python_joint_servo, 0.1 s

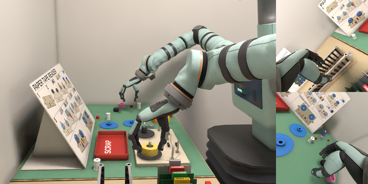R joints 16 108 -31 112 82 -30 43, 455 -461 81, 1 0 -100, 100 3 1, 42, tips 12 12 105, 18 66 105, 3 67 106. L joints 108 93 -98 137 81 -71 98, 450 250 174, 0 0 -100, -100 0 0, 35, tips 12 -15 105, 18 -63 105, 4 -63 105. Torso joints 204. Base. Camera 530 802 438, -9 -97 -25, -100 8 3
right.servo_j([0.287, 1.885, -0.549, 1.954, 1.440, -0.529, 0.751])
right.gripper.move(0.042)
right.move_thumb(0.012, 0.012, 0.105)
right.move_index(0.018, 0.066, 0.105)
right.move_middle(0.003, 0.067, 0.106)
left.servo_j([1.884, 1.621, -1.708, 2.397, 1.412, -1.247, 1.719])
left.gripper.move(0.035)
left.move_thumb(0.012, -0.015, 0.105)
left.move_index(0.018, -0.063, 0.105)
left.move_middle(0.004, -0.063, 0.105)
torso.move(0.204)
base.move(0.000, 0.000, 0.000)

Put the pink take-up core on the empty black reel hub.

right.servo_j([0.315, 1.812, -0.557, 1.786, 1.512, -0.592, 0.721])
right.move_thumb(0.013, 0.012, 0.105)
left.move_index(0.018, -0.063, 0.106)
left.move_middle(0.004, -0.064, 0.105)
